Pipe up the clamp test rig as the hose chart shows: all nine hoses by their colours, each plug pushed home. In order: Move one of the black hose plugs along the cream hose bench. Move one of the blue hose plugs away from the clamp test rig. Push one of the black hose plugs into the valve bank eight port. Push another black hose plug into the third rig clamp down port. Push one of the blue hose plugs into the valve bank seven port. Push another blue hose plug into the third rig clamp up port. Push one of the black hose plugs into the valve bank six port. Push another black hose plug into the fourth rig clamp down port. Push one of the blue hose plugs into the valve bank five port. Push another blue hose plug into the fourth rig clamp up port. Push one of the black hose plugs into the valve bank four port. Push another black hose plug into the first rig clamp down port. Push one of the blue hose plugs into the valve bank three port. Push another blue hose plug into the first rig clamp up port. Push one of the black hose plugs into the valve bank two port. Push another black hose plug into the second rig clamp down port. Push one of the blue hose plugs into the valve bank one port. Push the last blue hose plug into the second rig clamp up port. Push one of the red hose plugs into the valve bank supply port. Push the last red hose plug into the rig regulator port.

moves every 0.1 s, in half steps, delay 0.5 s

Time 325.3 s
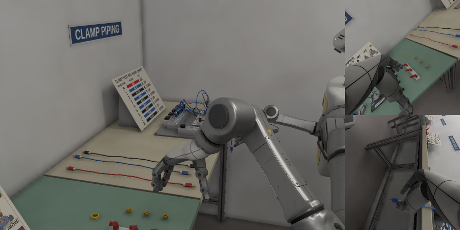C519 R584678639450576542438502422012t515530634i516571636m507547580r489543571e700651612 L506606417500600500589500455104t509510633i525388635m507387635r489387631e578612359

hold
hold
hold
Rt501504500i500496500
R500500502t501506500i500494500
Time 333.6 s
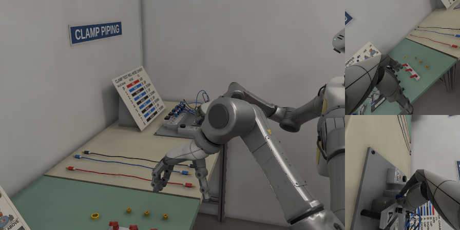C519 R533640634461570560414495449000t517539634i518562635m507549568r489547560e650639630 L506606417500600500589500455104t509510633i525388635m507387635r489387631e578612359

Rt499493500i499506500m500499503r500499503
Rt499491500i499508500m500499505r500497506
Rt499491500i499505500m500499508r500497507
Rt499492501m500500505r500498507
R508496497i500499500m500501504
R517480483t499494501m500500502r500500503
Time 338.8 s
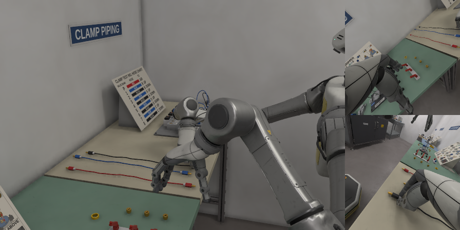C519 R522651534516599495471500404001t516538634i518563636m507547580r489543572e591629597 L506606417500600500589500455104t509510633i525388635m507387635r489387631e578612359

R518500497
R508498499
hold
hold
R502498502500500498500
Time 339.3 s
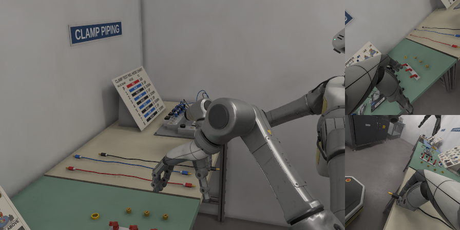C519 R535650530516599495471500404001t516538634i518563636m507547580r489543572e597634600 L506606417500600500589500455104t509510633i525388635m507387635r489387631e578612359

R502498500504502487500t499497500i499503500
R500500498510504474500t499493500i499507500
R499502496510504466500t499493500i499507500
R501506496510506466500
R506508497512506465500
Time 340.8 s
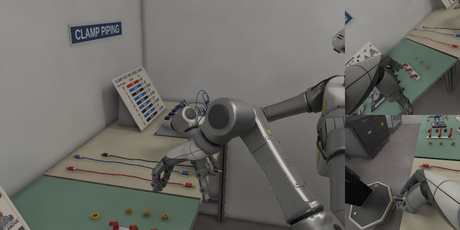C519 R539653529563578506471530409012t515531634i517570636m507547581r489543572e585624591 L506606417500600500589500455104t509510633i525388635m507387635r489387631e578612359

R502500502500498502500t501503500i500497500
R503500504501496504500t501506500i500494500
Ri500494500
Rt501505500i501494500
Rt501505500i501494500
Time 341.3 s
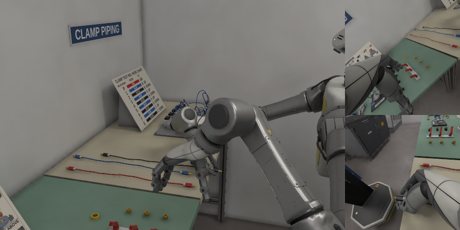C519 R539653529562578506471530409012t515531634i517570636m507547581r489543571e584623591 L506606417500600500589500455104t509510633i525388635m507387635r489387631e578612359

Rt500500499
Rt501513495i502486494m500500498r500500498
Rt503526489i505474487m500500496r500500497
Rt503528489r500500497
Rt503527489m500500497r500500497
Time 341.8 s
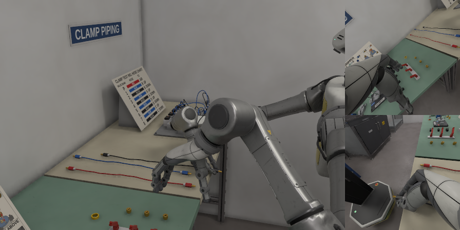C519 R539653529561579507472530409003t516536635i517564636m507547581r489543572e584623591 L506606417500600500589500455104t509510633i525388635m507387635r489387631e578612359

Rt502520493i503484493m500500497r500500497
Rt502517494i503486494m500500497r500500497
R502494500500500502500t502517494i503485494m500500497r500500497
R504478499500496510500t501517494m500500497r500501497
R506458501497494519500t502517495m500500497r500501497
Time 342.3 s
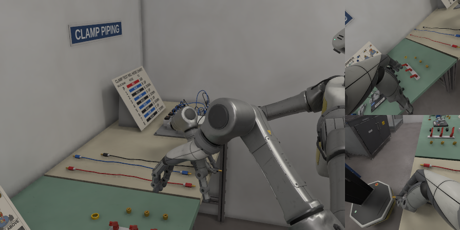C519 R539653529561579507472530409000t516537634i517560635m507547577r489543569e584623591 L506606417500600500589500455104t509510633i525388635m507387635r489387631e578612359

R509440503497492527500t502517495m500500497r500501497
R510428500495490531500t502517495m500500497r500501498
R510422500494490534500t502517494m500500497
R510420500494490536500t502520492i502480492m500501498r500502499
R511420502494490536500t503524490i503477490
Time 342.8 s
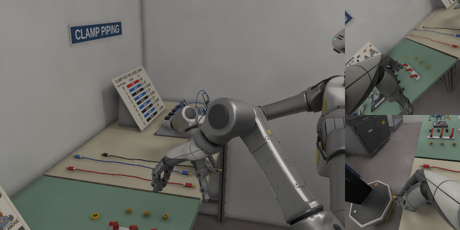C519 R539650529557582508472529408000t517538634i518561635m507548572r489544564e585622594 L506606417500600500589500455104t509510633i525388635m507387635r489387631e578612359

R511420502494488536500t503527488i505473487
R510422500494488536500t504530487i506470485e501474516
R511420502496490535500t503522491i503476489m500500499r500500499e500476514
R513418504496490535500t503522491
R515412505496488535500t502515495i502483494
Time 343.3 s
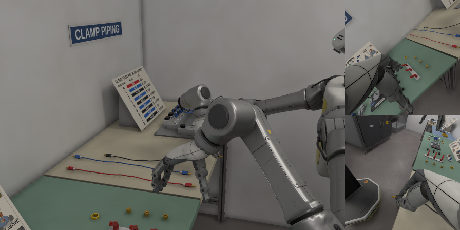C519 R540632529529595508473516405000t517538634i517562635m507548568r489546561e586614602 L506606417500600500589500455104t509510633i525388635m507387635r489387631e578612359

R519402507496488535500t502515495
R524396510498488533500t502517494i503481493
R529392513499490529500t502518493
R531390517501492526500t503522491i504478490m500500501
R534392518502492524500t503525490i505475488e498438511
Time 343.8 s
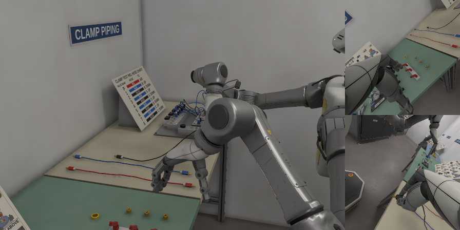C519 R541611529495600506480504402000t517539634i517562635m507549567r489547560e587606607 L506607417500600500589500455104t509510633i525388635m507387635r489387631e578612359

R534392518502492522500t504528488i505471486e497440507
R532392519502492522500t505532485i503468483
R532392519502492522500t505535483i506466481
R534392518502492522500t505535482
R534398522502494524500t504532485i506469484
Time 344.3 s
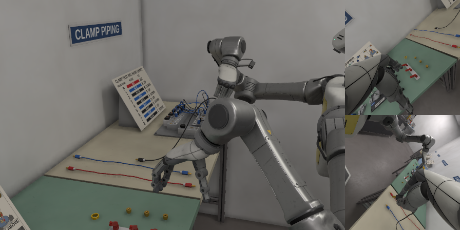C519 R546583532467594503489499401000t517539634i521561636m507549567r489547560e587590612 L506606417500600500589500455104t509510633i525388635m507387635r489387631e578612359

R539420538502498522500t505535483i507466481e522460523
R543454558501502520500t505532485i506468483e532488533
R534512569502510510500t504526489i505474487m500500499
R526562570500516502500t505530487i506470485
R520586566499518496500t505533484i507467482
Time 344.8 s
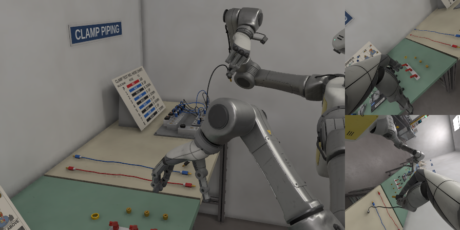C519 R553554537448585501496499400000t517539634i518561635m507549568r489547560e589572615 L506606417500600500589500455104t509510633i525388635m507387635r489387631e578612359

R519590564499518494500t505535483i507466481
R519590562499518494500t505535483e564586544
R521590563499518496500t505535483m500500501e569586537
R521590563499518496500t505535483e574582530
R519590564499518494500t505535483e580582527
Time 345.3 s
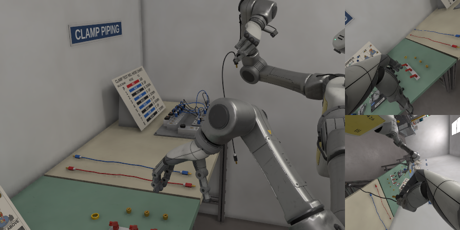C519 R561554553439579506489499401000t517539634i517561635m507549567r489547560e601580627 L506606417500600500589500455104t509510633i525388635m507387635r489387631e578612359

R519590564499518494500t505535483e587580521
R520590566499518494500t505534483e592578516
R519588564499518496500t505534483e593574508
R519590564501520496500t505532485i506468483e594572502
R520588566501520496500t505533484i507467482
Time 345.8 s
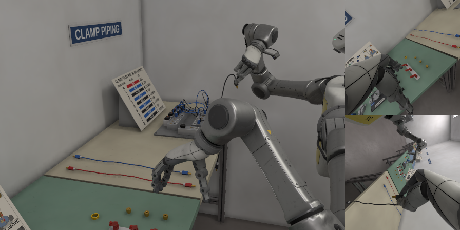C519 R565578569444582515473499404000t517539634i518561635m507549568r489547560e621602637 L506606417500600500589500455104t509510633i525388635m507387635r489387631e578612359

R520584568499520496500t505534483i507466481
R519572572502526498500t505534483
R515554576504534499500t505534483
R511530575507536503500t505534483
R508512570507538505500t505534483
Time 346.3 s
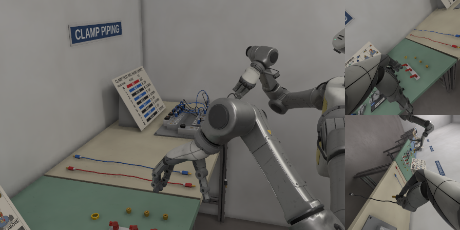C519 R570600585450584522458499409000t517539634i518561635m507549568r489547560e641619639 L506606417500600500589500455104t509510633i525388635m507387635r489387631e578612359

R505498564507538507500t505534483
R501488563510538508500t505534483
R491484563510538508500t505534483
R479486565509538507500t505534483
R452490565509534507500t505534483
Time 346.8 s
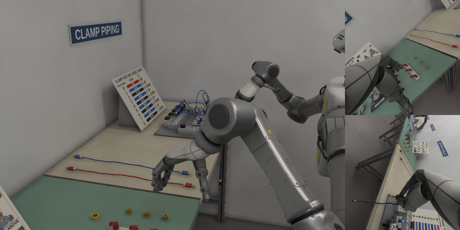C519 R574617605458584535437500422000t517539634i517561635m507549568r489547560e664629637 L506606417500600500589500455104t509510633i525388635m507387635r489387631e578612359

R428492563508528509500t505534483
R408498555507520507500t505534483
R398502542505512505500t505534483
R392504535505506505500t505534483
R392504535505504507500t505534483
